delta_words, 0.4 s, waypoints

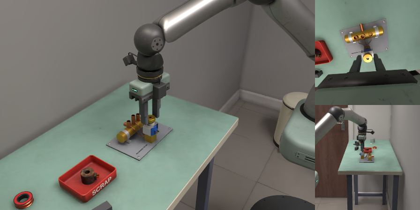R -19 471 715, 0 100 0, 66 0 75, 36. Camera 560, 0 52 86, 100 0 0

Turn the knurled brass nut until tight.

R away 1 cw 11 close 36
